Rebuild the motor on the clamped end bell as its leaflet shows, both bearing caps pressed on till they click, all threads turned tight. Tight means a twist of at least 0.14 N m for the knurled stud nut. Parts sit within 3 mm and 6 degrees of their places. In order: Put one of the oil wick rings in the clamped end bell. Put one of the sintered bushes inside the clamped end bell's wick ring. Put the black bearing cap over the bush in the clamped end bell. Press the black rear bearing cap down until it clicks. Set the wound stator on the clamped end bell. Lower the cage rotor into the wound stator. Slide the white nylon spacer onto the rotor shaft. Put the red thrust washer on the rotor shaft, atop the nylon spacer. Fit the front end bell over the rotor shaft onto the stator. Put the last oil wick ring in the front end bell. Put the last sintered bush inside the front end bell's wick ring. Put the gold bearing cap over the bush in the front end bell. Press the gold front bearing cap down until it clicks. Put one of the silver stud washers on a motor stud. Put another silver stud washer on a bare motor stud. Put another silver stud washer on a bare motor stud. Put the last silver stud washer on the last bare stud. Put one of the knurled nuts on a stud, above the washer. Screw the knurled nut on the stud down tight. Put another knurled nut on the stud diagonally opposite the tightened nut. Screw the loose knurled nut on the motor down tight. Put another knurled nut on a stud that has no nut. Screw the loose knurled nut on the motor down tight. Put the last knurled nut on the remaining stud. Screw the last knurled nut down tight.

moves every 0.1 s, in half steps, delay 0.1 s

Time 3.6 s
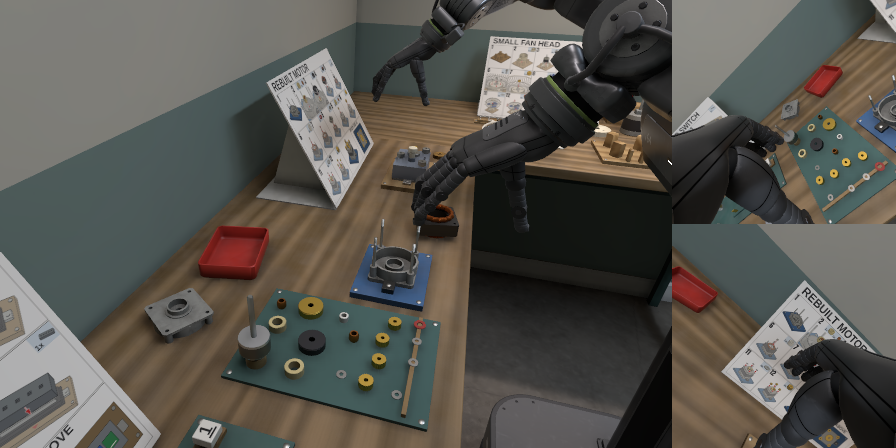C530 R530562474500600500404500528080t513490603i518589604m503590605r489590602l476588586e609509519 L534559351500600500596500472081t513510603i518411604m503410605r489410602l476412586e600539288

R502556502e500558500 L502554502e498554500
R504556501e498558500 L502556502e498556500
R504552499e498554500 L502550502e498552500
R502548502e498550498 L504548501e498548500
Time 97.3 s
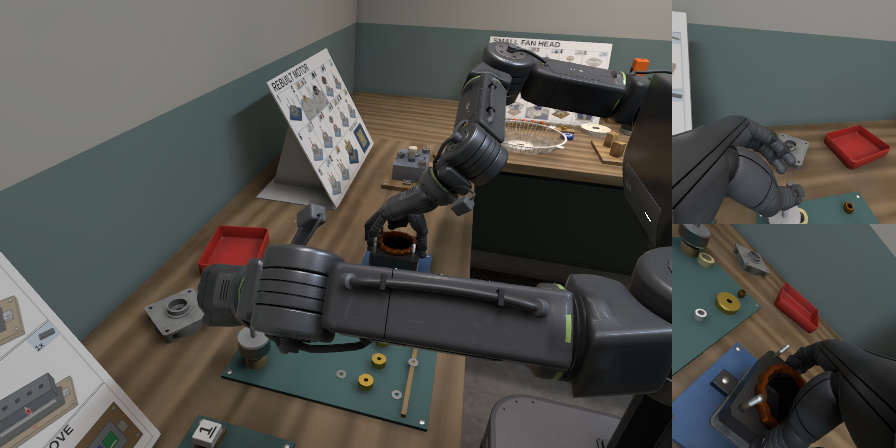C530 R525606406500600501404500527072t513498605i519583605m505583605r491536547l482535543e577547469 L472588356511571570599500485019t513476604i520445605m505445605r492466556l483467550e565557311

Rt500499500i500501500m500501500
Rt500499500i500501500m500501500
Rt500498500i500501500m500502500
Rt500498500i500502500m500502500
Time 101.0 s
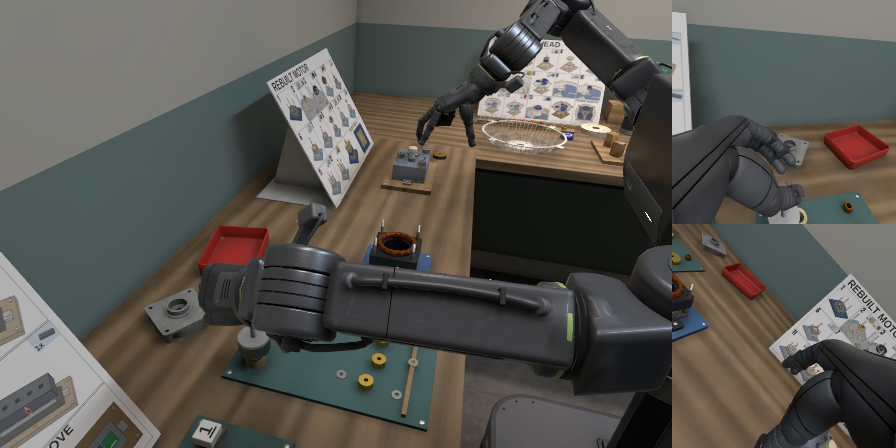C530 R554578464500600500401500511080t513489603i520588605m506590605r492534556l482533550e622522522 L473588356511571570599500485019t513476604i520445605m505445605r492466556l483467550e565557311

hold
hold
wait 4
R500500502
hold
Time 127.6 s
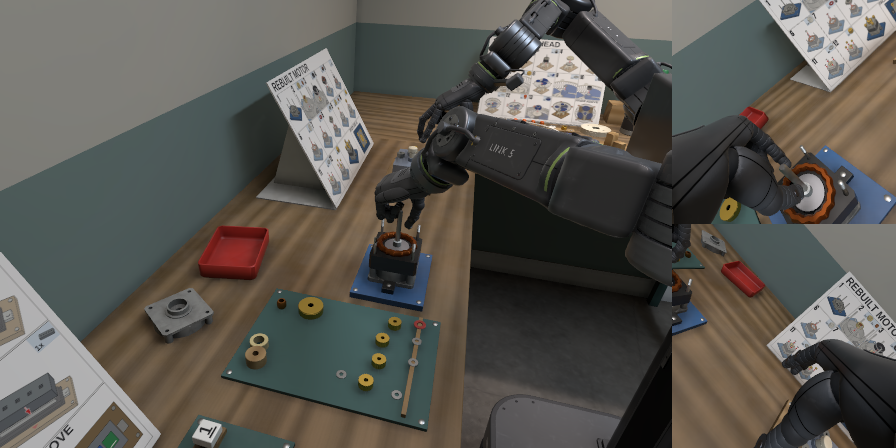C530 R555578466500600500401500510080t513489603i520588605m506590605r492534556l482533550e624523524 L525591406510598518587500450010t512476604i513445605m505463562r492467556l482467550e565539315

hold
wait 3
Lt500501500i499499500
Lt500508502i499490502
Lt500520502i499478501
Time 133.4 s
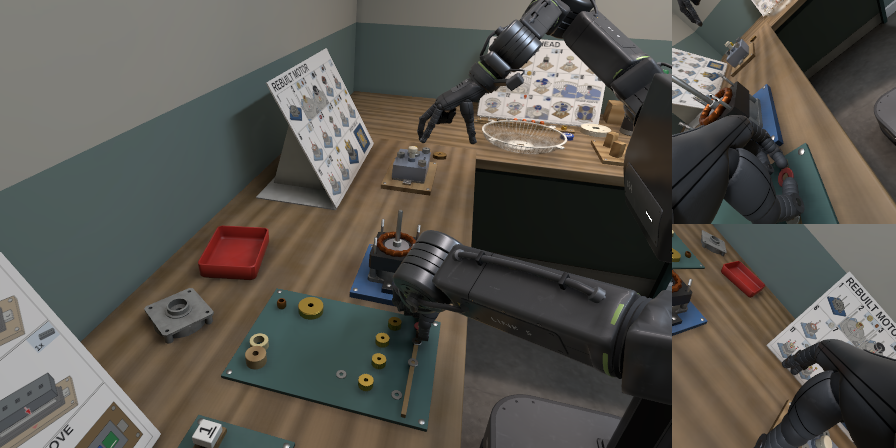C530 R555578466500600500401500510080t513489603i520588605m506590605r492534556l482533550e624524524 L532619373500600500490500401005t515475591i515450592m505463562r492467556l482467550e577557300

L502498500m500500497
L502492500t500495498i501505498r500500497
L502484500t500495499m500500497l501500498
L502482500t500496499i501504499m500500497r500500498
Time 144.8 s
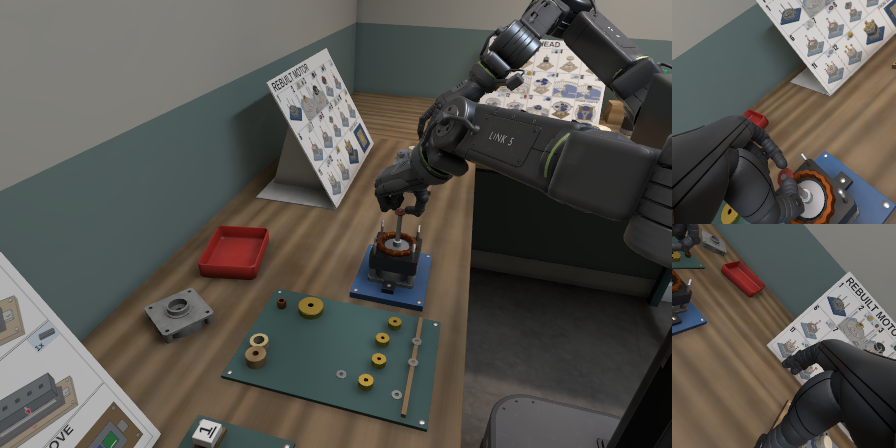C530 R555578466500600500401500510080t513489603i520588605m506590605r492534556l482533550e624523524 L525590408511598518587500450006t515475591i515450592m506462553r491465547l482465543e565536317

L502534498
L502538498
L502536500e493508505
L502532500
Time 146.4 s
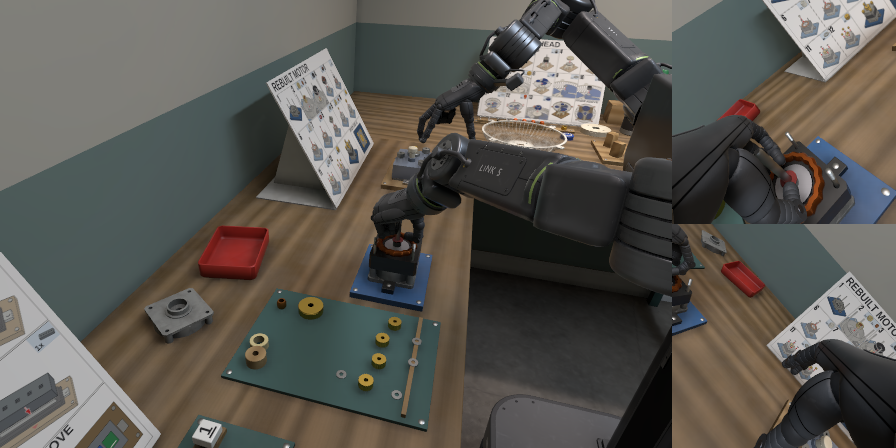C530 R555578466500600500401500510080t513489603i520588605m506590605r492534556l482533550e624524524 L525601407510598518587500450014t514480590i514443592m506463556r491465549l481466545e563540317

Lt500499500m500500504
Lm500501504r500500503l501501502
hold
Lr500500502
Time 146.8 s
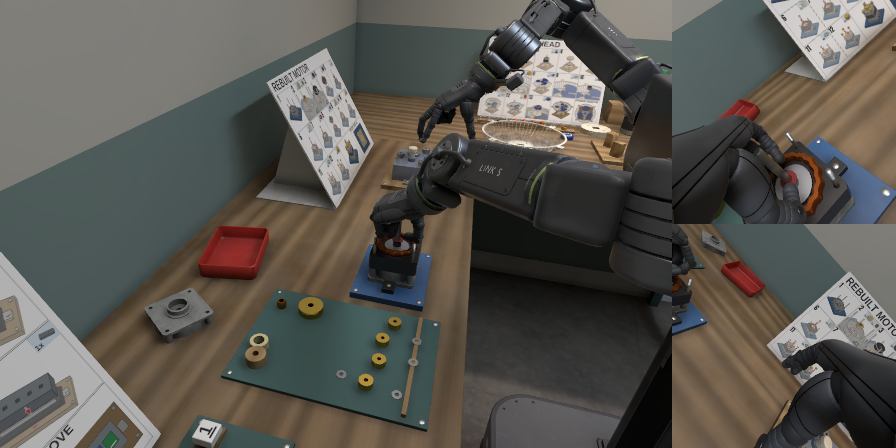C530 R555578466500600500401500510080t513489603i520588605m506590605r492534556l482533550e624524524 L525601407510598518587500450014t514479590i514442592m506463561r492466554l482467547e563540317

Ll500500501
Lr500500501l500500501
L502492500
L502482500l500500501
L502464496498502502500
L503446490498506504500
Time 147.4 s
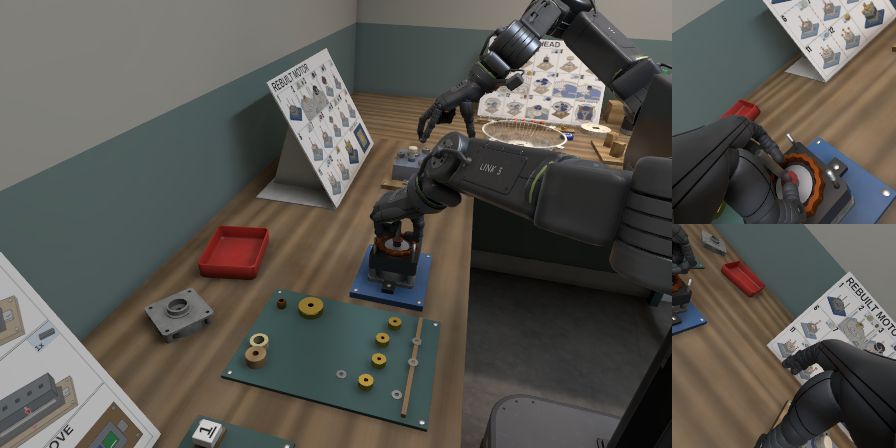C530 R555578466500600500401500510080t513489603i520588605m506590605r492534556l482533550e624524524 L525600407511598518587500450013t514479590i514442592m506464562r492466555l482468549e563540317

L505428474493514505500
L506412456489522509500
L508408439485530511500
L509412429485534512500e547488455
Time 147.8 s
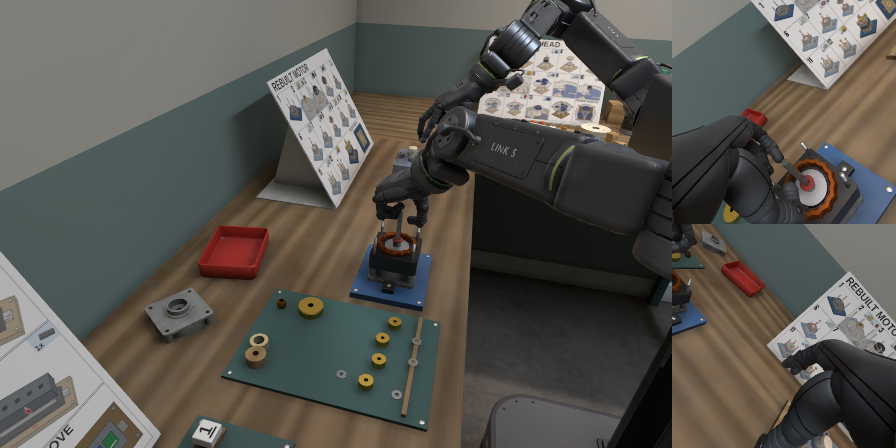C530 R555578466500600500401500510080t513489603i520588605m506590605r492534556l482533550e624524524 L525588403508599513582501443013t514479590i514442592m506464562r492466555l482468550e569537312

L509426431483536512500
L508442441482536514500
L506460458485530511500
hold
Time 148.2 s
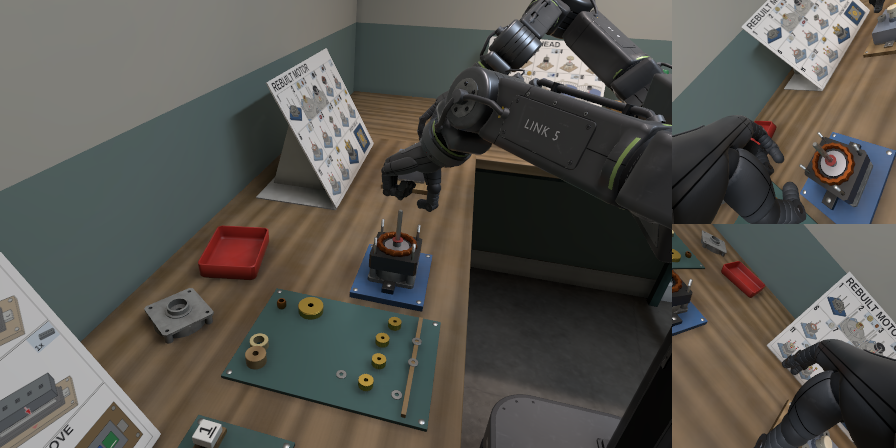C530 R555578466500600500401500510080t513489603i520588605m506590605r492534556l482533550e624524524 L526576391502600503570501428013t514479590i514442592m506464562r492466555l482468550e575536306

L503490490496508504500
hold
hold
hold
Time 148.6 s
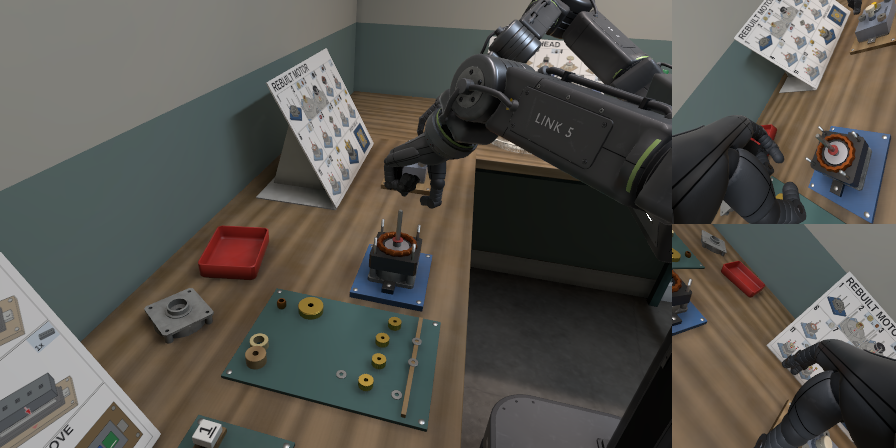C530 R555578466500600500401500510080t513489603i520588605m506590605r492534556l482533550e624524524 L526574389500600500565500424013t514479590i514442592m506464562r492466555l482468550e576537305

L502500500 B502504501
B507514501
B514527500
B520538500
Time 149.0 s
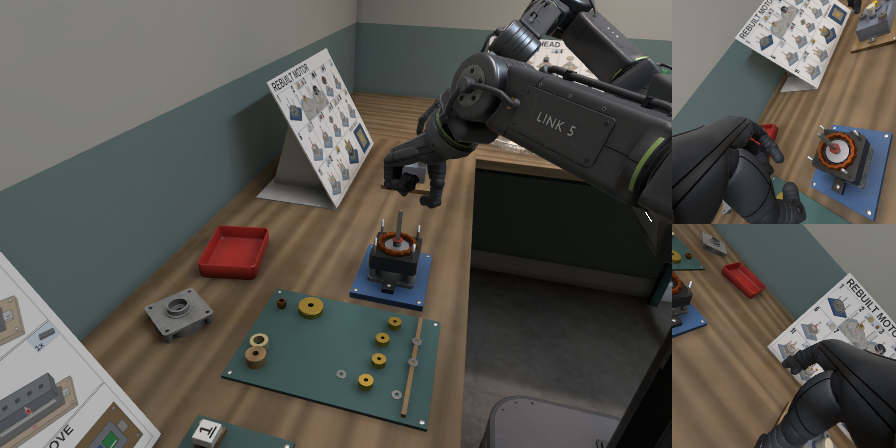C530 R554578465500600499400500510080t513489603i520588605m506590605r492534556l482533550e622524522 L525574388499600500566500424013t514479590i514442592m506464562r492466555l482468550e574537303

B524546501
B526550501
B525548501
B522542501
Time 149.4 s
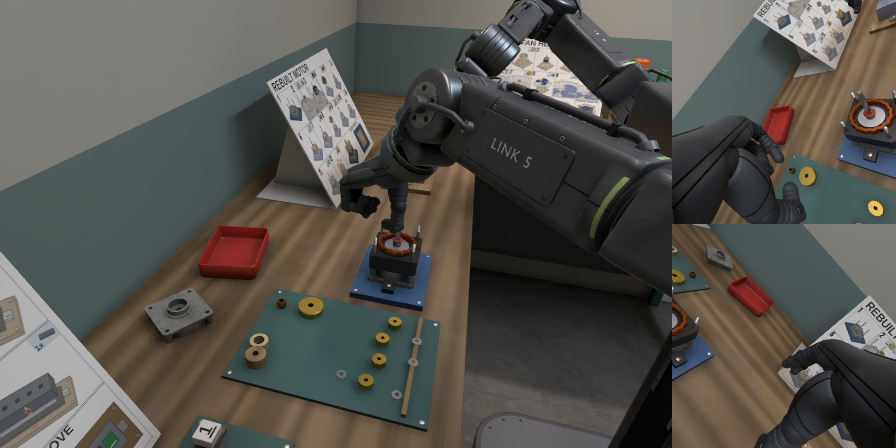C530 R536578446500600500400500510080t513489603i520588605m506590605r492534556l482533550e603524502 L507575369500600500566500425013t514479590i514442592m506464562r492466555l482468550e556537283

B517531501
B510518500
hold
hold
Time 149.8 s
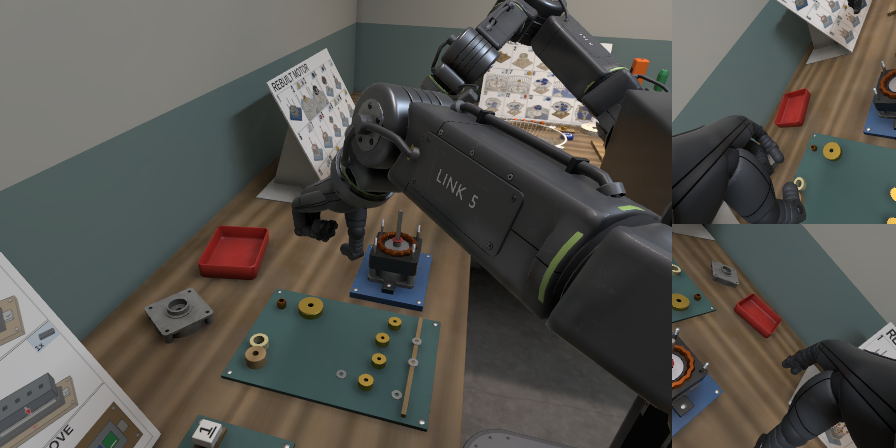C530 R526578436501600500400501510080t513489603i520588605m506590605r492534556l482533550e597524495 L498575359500600500566500425013t514479590i514442592m506464562r492466555l482468550e549536276

hold
hold
hold
hold
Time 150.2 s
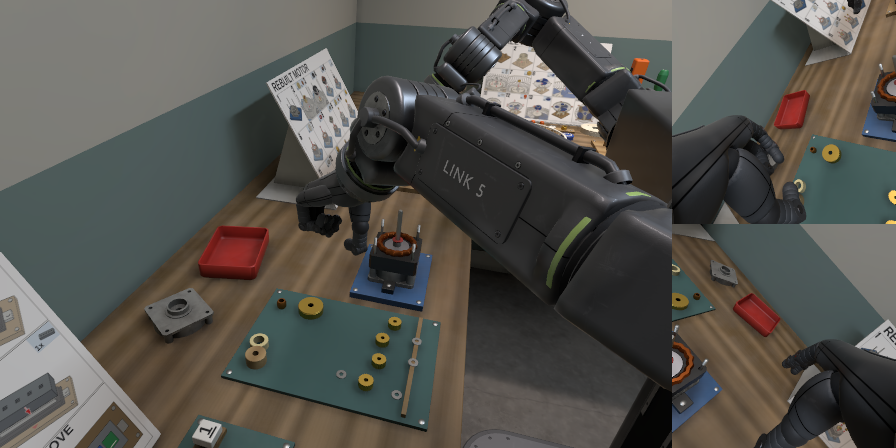C530 R528578437500600500400500510080t513489603i520588605m506590605r492534556l482533550e596523495 L499574360499600500566500425013t514479590i514442592m506464562r492466555l482468550e549537276

hold
hold
hold
hold
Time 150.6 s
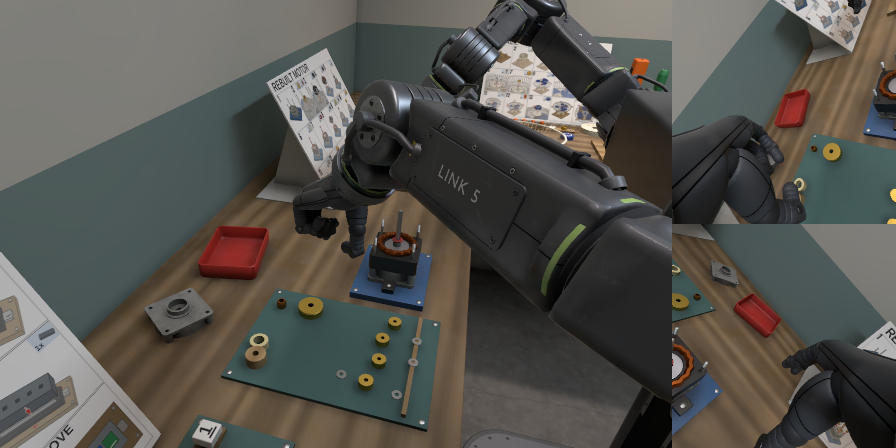C530 R527578437500600500400500510080t513489603i520588605m506590605r492534556l482533550e596523495 L499575360500600500566500425013t514479590i514442592m506464562r492466555l482468550e549537276

hold
L494494503t500505500i500495500
L483492506t499510501i499490500
L466500512t499514504i499485504
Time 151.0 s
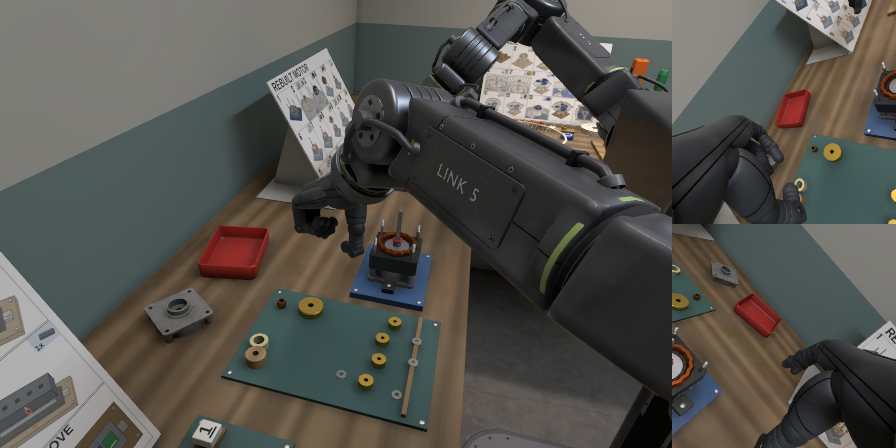C530 R527578437500600500400500510080t513489603i520588605m506590605r492534556l482533550e596524495 L498574360500600500566500425019t514483591i514438592m506464562r492466555l482468550e548536277

L450512517t499515509i499483511
L427530522t499516512i499482512
L411544527t501518509i500487508
L400554531e445506562
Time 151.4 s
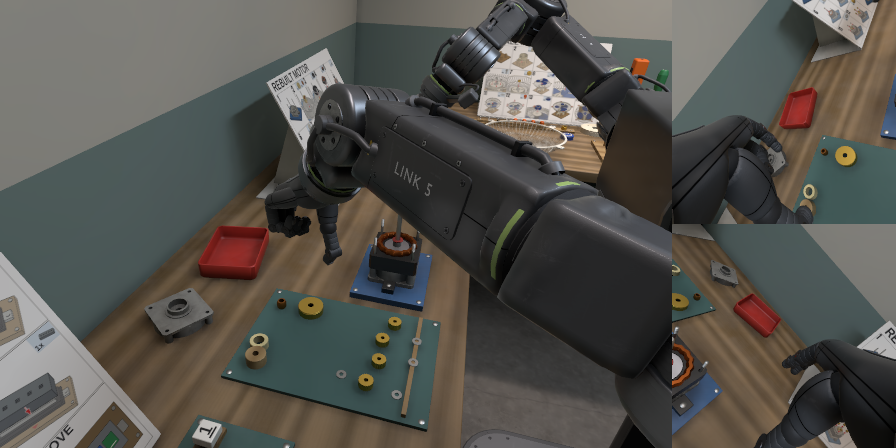C530 R527578437500600500400500510080t513489603i520588605m506590605r492534556l482533550e596523495 L487578364500600500566500425051t513503603i512415604m506464562r492466555l482468550e542536283

L396558533t500507500i500496499e442510570
L396560533t499503499i500497499e442518576
L394560533e443526580
L394562531
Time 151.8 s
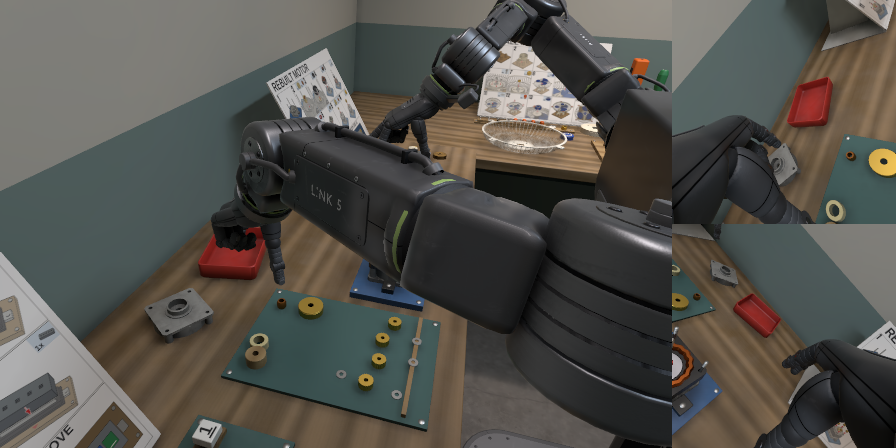C530 R527578437500600500400500510080t513489603i520588605m506590605r492534556l482533550e596523495 L472586369501600500566499424060t513510603i513412604m506464562r492466555l482468550e535537292

L394562531
L396562533
L398562531
L413558527
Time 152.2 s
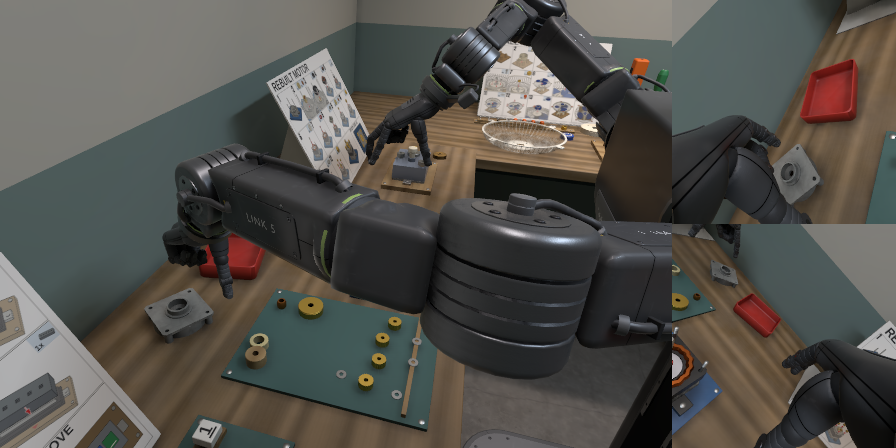C530 R527578437500600500400500510080t513489603i520588605m506590605r492534556l482533550e596523495 L454597374501600500565499424061t512511603i513411604m506464562r492466555l482468550e526544306

L431552521
L454544515500500502500
L473536509
L487522505
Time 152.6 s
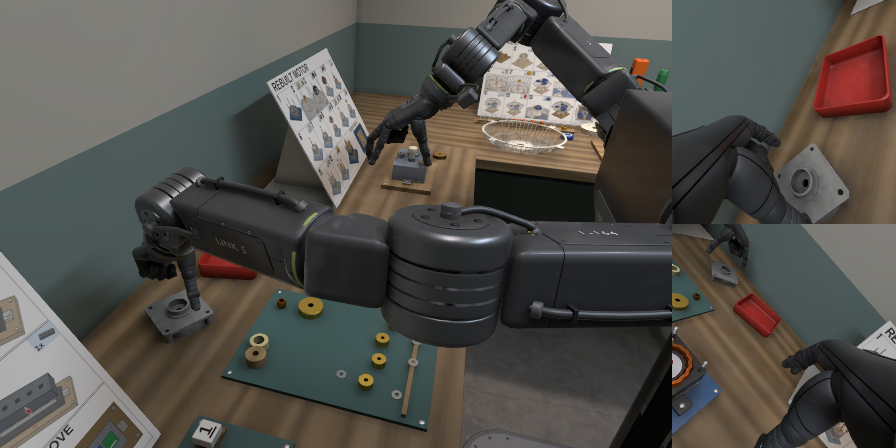C530 R527578437500600500400500510080t513489603i520588605m506590605r492534556l482533550e596523495 L442605377501600500565499424061t512511603i513411604m506464562r492466555l482468550e521554321

hold
hold
L502500498
hold
hold
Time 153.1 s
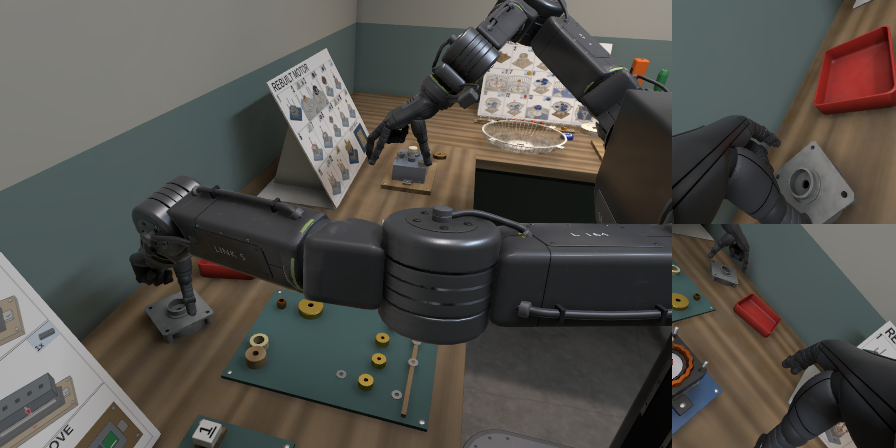C530 R527578437500600500400500510080t513489603i520588605m506590605r492534556l482533550e596523495 L441607378500600500565500424061t512511603i513411604m506464562r492466555l482468550e520556324

hold
hold
L504496500
hold
hold
L504498498
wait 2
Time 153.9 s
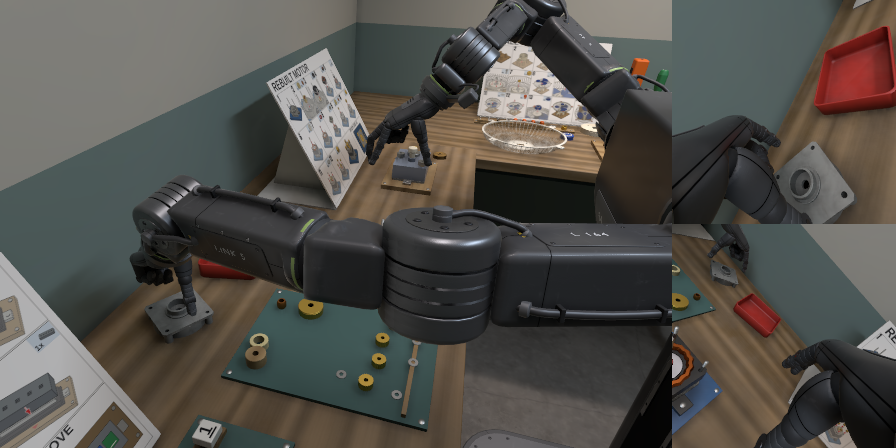C530 R527578437500600500400500510080t513489603i520588605m506590605r492534556l482533550e596523495 L441607378500600500565500424061t512511603i513411604m506464562r492466555l482468550e520556324

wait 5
Li501500500m499500504
Li504500500m499498518
Li506500501m499480536
Li506500500m500453538
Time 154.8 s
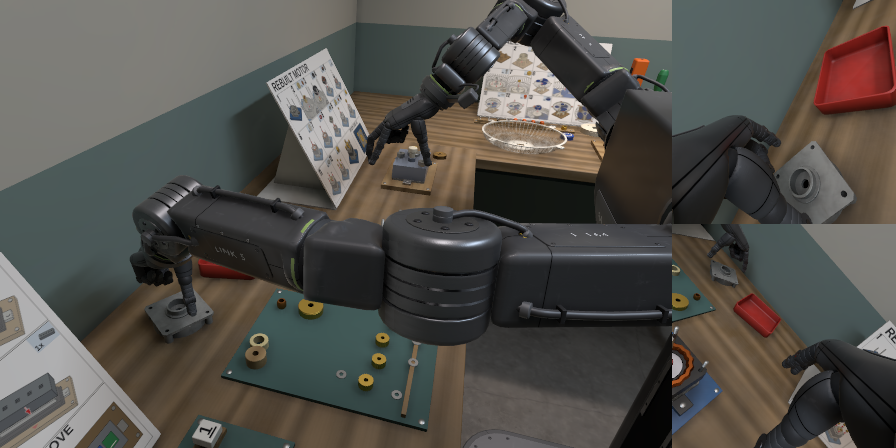C530 R527578437500600500400500510080t513489603i520588605m506590605r492534556l482533550e596523495 L441607378500600500565500424061t512511603i514411604m505464567r492466555l482468550e520556324

Lm501454525
Li502500500m501467509
Lm501484500
hold
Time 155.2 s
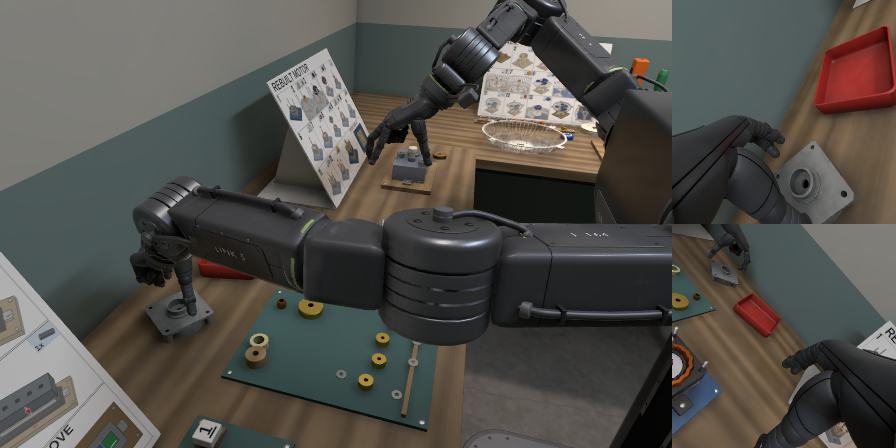C530 R527578437500600500400500510080t513489603i520588605m506590605r492534556l482533550e596523495 L441607378500600500565500424081t512511603i520411604m505418606r492466555l482468550e520556324

hold
hold
Lm500499500
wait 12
L504506500
L502516500
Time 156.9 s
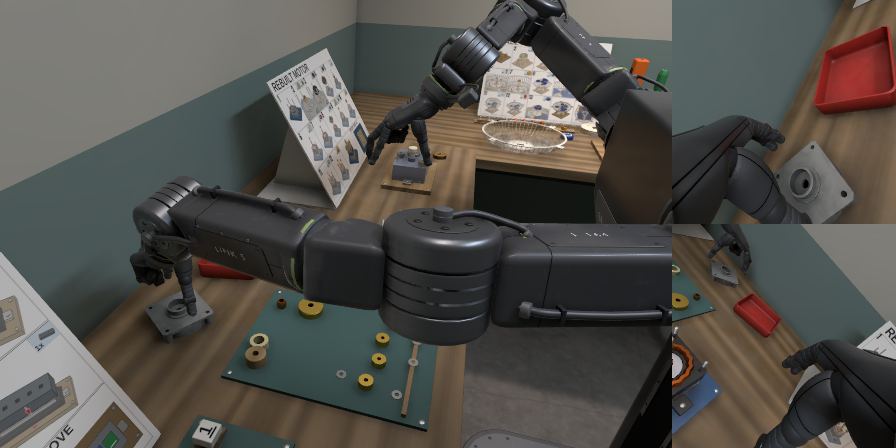C530 R527578437500600500400500510080t513489603i520588605m506590605r492534556l482533550e596523495 L441607378500600500565500424081t512511603i520411604m505410605r492466555l482468550e520556324

L502530500
L500538500
L502540500
L502536500
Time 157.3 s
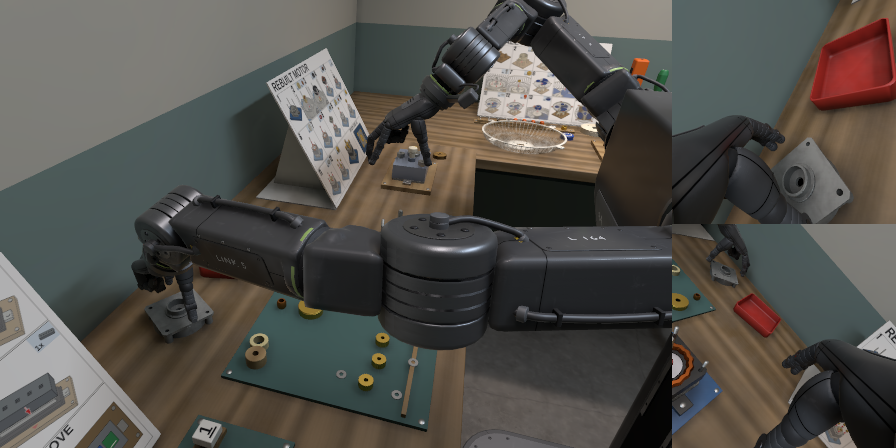C530 R527578437500600500400500510080t513489603i520588605m506590605r492534556l482533550e596523495 L441612378500600500565500424081t512511603i520411604m505410605r492466555l482468550e520560325

L502526498
L504518498
L504510498e499502508
hold
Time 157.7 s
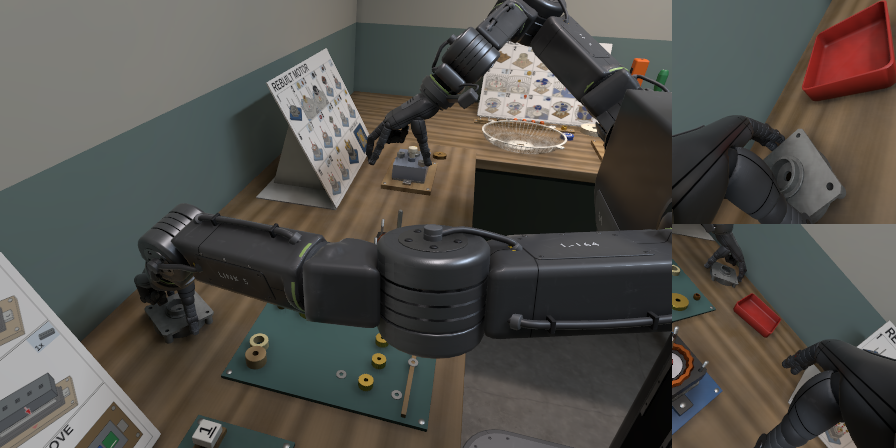C530 R527578437500600500400500510080t513489603i520588605m506590605r492534556l482533550e596523495 L441617378500600500566500424081t512511603i520411604m505410605r492466555l482468550e520562326

hold
Lt500492502i500507502m500503500
Lt500490502i500509502m500505500
Li500508501
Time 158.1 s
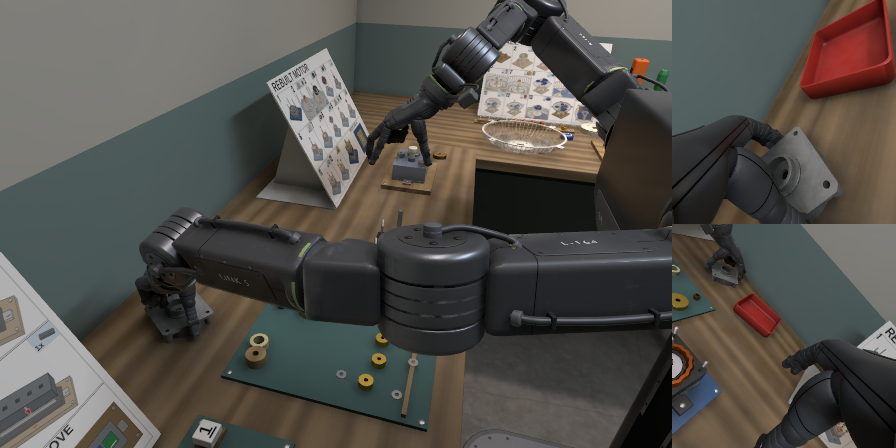C530 R527578437500600500400500510080t513489603i520588605m506590605r492534556l482533550e596523495 L441618378500600500565500424081t512510603i520412604m505411605r492466555l482468550e520561326

Lt500499500i499500500m500505500
Li500499500m500505500
Lm500505500
Lt500495501i500503501m500501500
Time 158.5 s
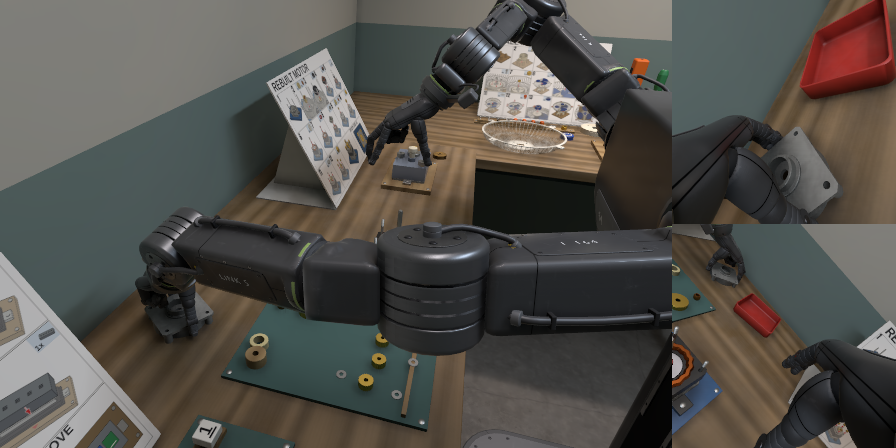C530 R527578437500600500400500510080t513489603i520588605m506590605r492534556l482533550e596523495 L441618378500600500565500424077t512506604i520415605m505417605r492466555l482468550e520561326

Lt500486502i500507501m500504500r500500499l500499499
Lt500478502i499510502m500507500r500500497l501500498
Lt501477501i499511501m500510500
Lm500511500l501500498
Li499511502r500500498l501500498
Lr500500498
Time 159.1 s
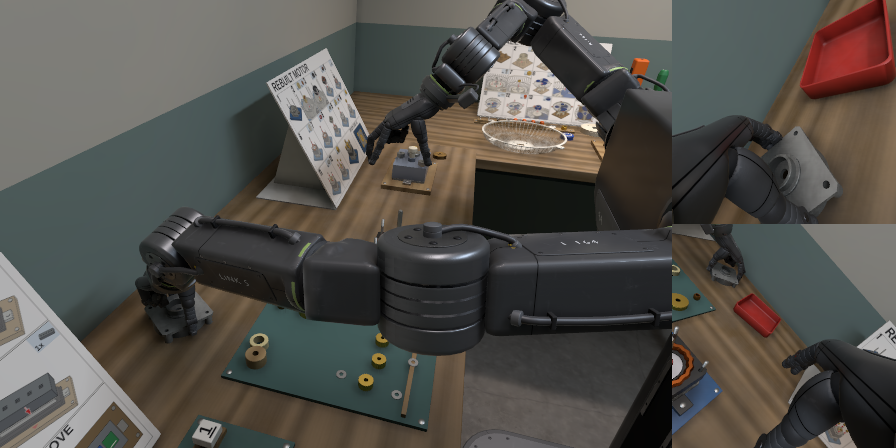C530 R527578437500600500400500510080t513489603i520588605m506590605r492534556l482533550e596523495 L441617378500600500565500424073t513502605i520416605m505417605r492466551l483467546e520561326

Lr500500498l500500498
hold
Lt500480501i500512502r500500498l500500498
hold
L504492500500498500500
L504482500500490500500r500499498l500499499
L508466497500484500500
L517452494500482500500
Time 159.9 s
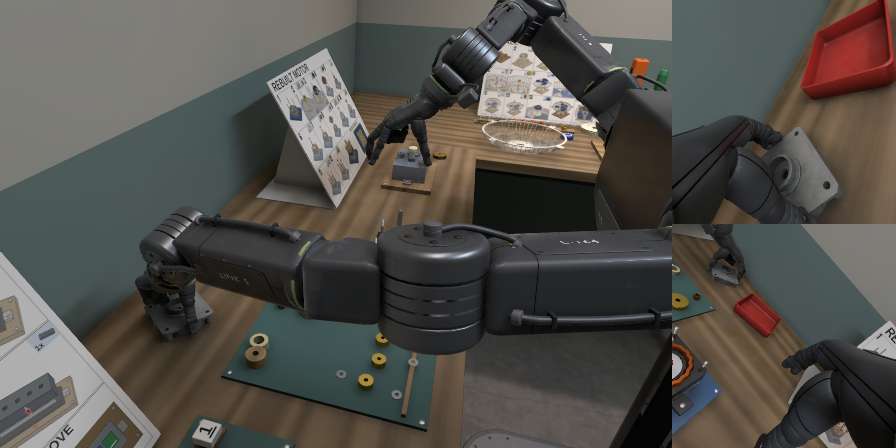C530 R527578437500600500400500510080t513489603i520588605m506590605r492534556l482533550e596523495 L441616378500600500568500426073t512503605i520417606m506418605r492466549l482467544e520559325

L534436488500480500500
L554426482500480500500
L575424474500480500500e529412421
L592428470500480500500e539412416
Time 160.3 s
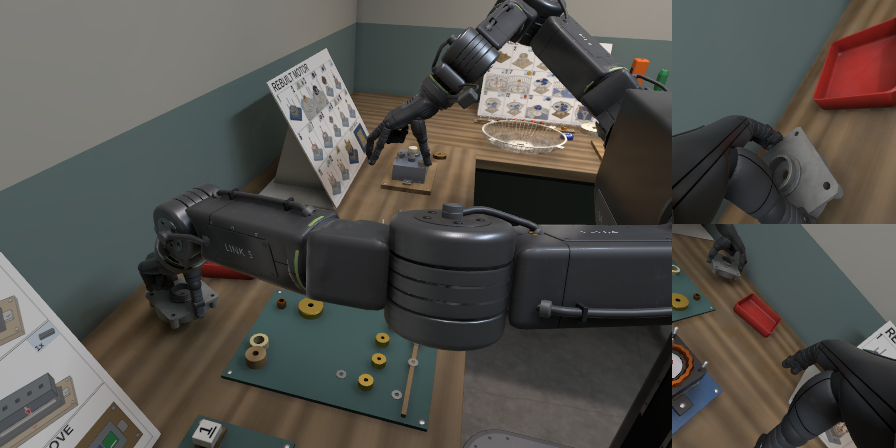C530 R527578437500600500400500510080t513489603i520588605m506590605r492534556l482533550e596523495 L445608377500600500575500433073t512503605i521417606m506418605r492466548l482466544e522551317

L602434465502480500500e547418415
L609440463500480498500t502479501i499511501r499499499l500499499e549440417
L609442463500480498500e549460419
L606442465500480498500e550470425
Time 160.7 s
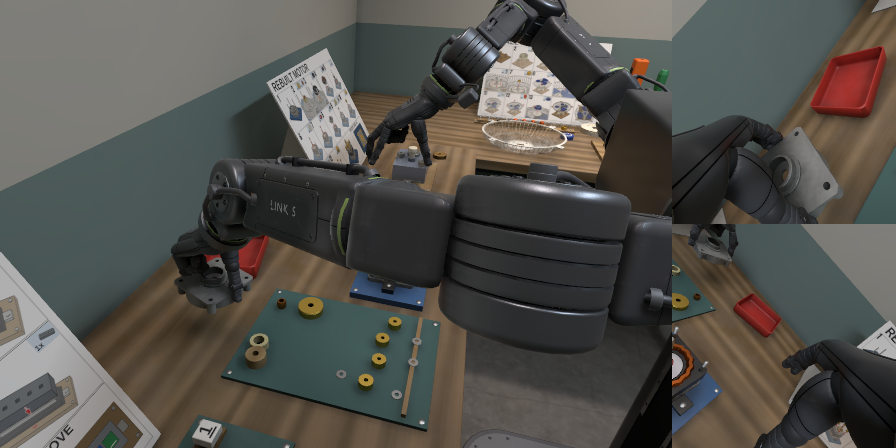C530 R527578437500600500400500510080t513489603i520588605m506590605r492534556l482533550e596523495 L460597371499600500582501442073t512503605i520417606m506418605r492465548l482466543e529537303

L606440465500480498500
L606440465500480498500
L606440465498480498500
L606442465498480498500
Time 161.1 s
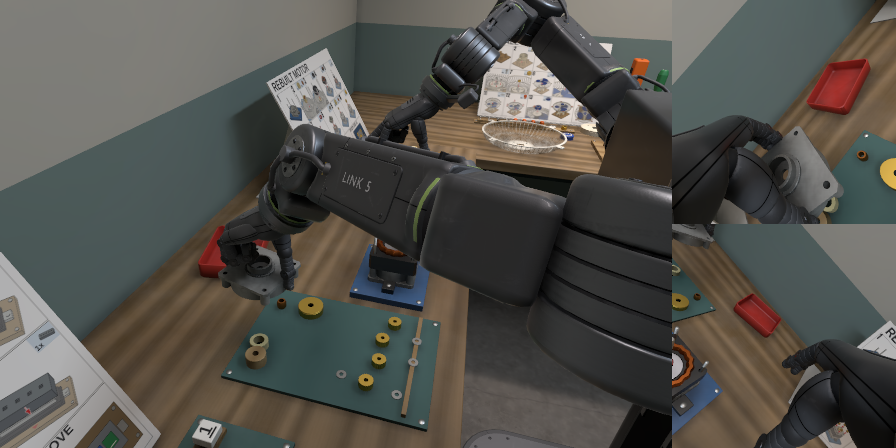C530 R527578437500600500400500510080t513489603i520588605m506590605r492534556l482533550e596524495 L477588366499600501588501452072t513503605i520418605m506418605r491465547l482465543e538533290

L600446467498480498500e549484453
L588452469498480498500e542484462
L571460475498480498500e533486475
L554470482498480498500e522488486
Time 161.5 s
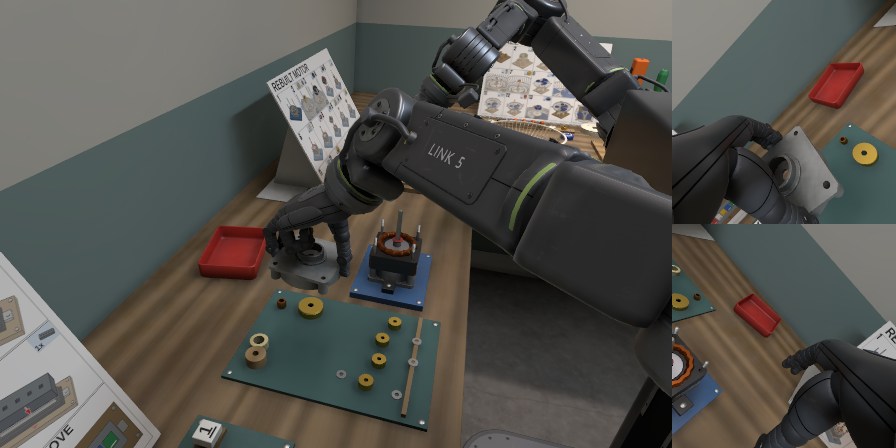C530 R527578437500600500400500510080t513489603i520588605m506590605r492534556l482533550e596523495 L495578359499600501593501464072t513503605i520418605m506418605r491465547l482465543e548530280

L538480488498484498500
L523488494
L510492497
L504496498500498498500
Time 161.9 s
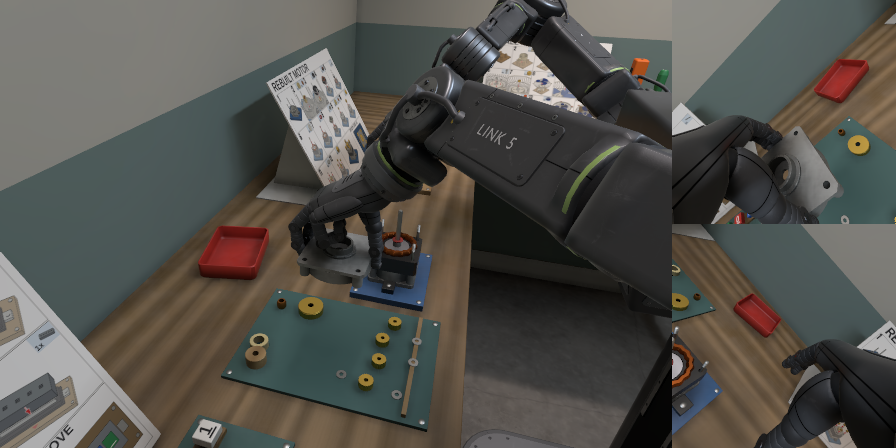C530 R527578437500600500400500510080t513489603i520588605m506590605r492534556l482533550e596524495 L500575358499600500596501472072t513503605i520418605m506418605r491465547l482465543e549529279

hold
hold
B500499500
B496493500
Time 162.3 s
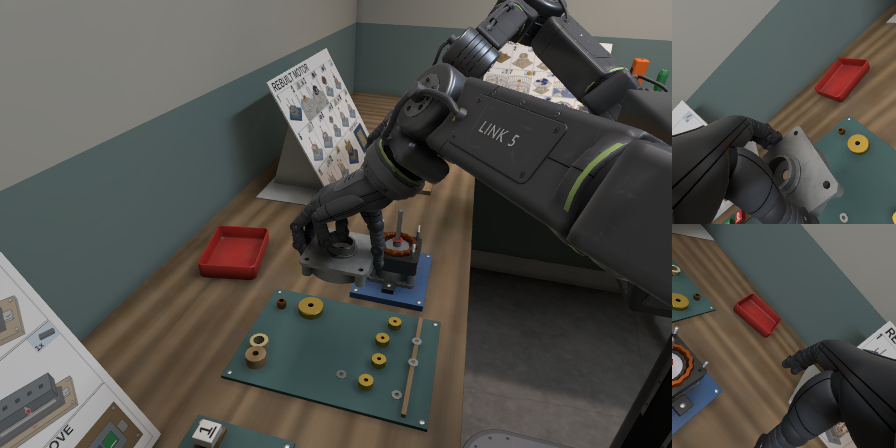C530 R527578437500600500400500510080t513489603i520588605m506590605r492534556l482533550e596524495 L501575357500600500596500473072t513503605i520418605m506418605r491465547l482465543e550529279

B489480500
B482467500
B477457500
B474451500
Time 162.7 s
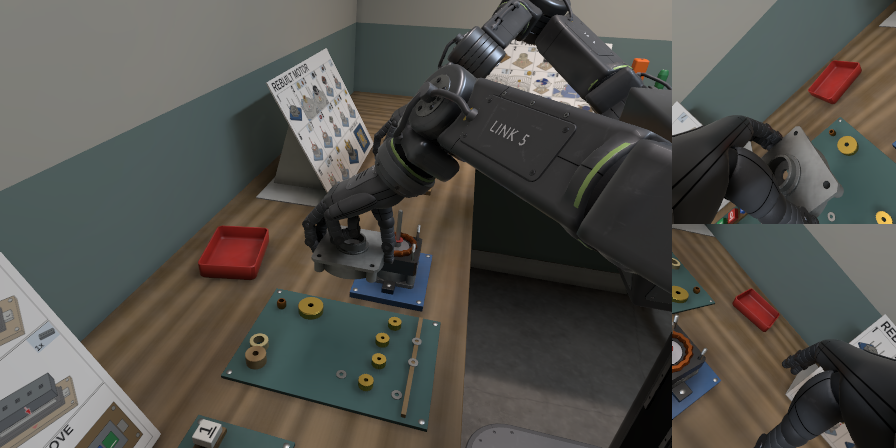C530 R532578442501600500400501510080t513489603i520588605m506590605r492534556l482533550e603524502 L506575363501600501596500473072t513503605i520418605m506418605r491465547l482465543e556529285

B473450500
B476455500
B480463500
B487475500
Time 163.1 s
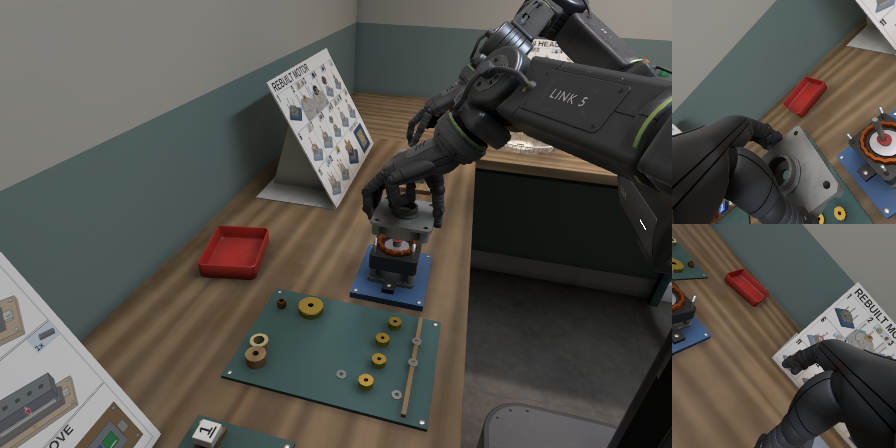C530 R550578461500600499400500510080t513489603i520588605m506590605r492534556l482533550e619524518 L524574381500600500596500473072t513503605i520418605m506418605r491465547l482465543e572529302

B494489500
hold
L497502492
hold
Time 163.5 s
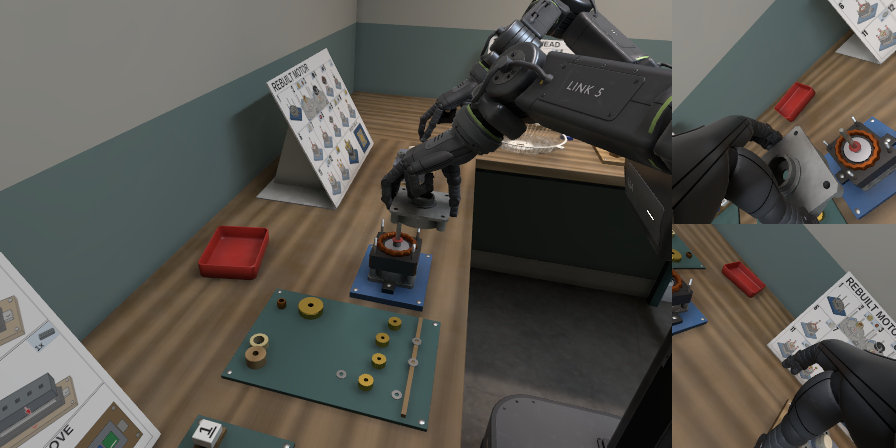C530 R555578466500600500400500510080t513489603i520588605m506590605r492534556l482533550e623523523 L528575386500600500596500473072t513503605i520418605m506418605r491465547l482465543e577529308

hold
hold
hold
Lt500479501r500499500
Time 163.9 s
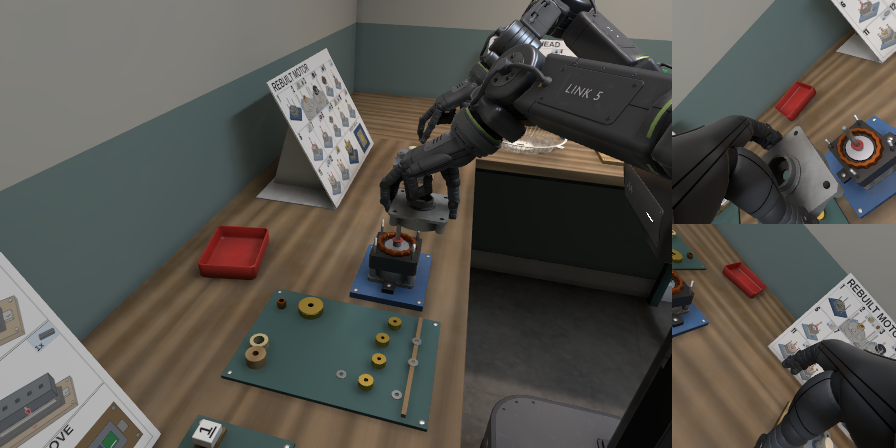C530 R555578465500600500400500510080t513489603i520588605m506590605r492534556l482533550e624524523 L529575386500600500596500473072t513503605i520418605m506418605r491465547l482465543e577529307

hold
hold
hold
L501500512
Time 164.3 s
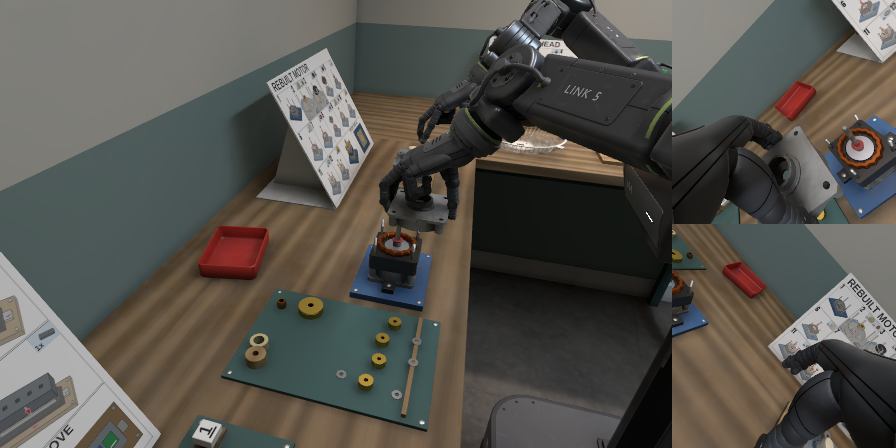C530 R554578465500600500400500510080t513489603i520588605m506590605r492534556l482533550e624524523 L528575386500600500596500473072t512503605i520418605m506418605r491464547l482465543e577529308

L499504524
L496508540
L494510556
L492514572
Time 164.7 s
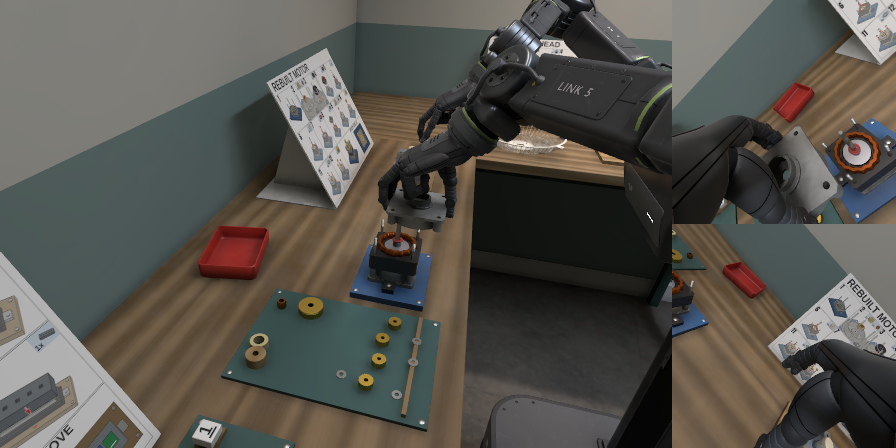C530 R555578465500600500400500510080t513489603i520588605m506590605r492534556l482533550e624524523 L528576389500600500596500473072t512503605i520418605m506418605r491464547l482465543e575528310

L491520582
L494524576e460478576
L495524562
L497522542
